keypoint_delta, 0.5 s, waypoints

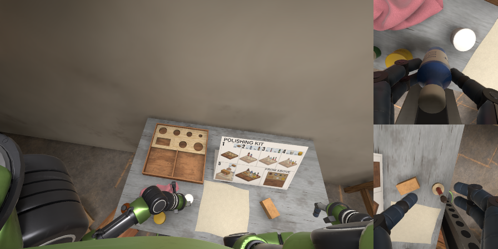R 501 725 13, 11 98 -15, 11 -16 -98, 53, tips 0 -36 146, 12 34 146, -12 34 146. L -45 881 94, 0 100 -1, 100 0 7, 36, tips 0 26 145, 12 -27 146, -12 -26 146. Base. Camera 1022, 0 85 53, 100 0 0

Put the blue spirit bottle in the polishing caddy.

R501501501499500504500498495t500500500i500500500m500500500 L491495694483500510518500490t500487497i500513497m500509498 B500500500
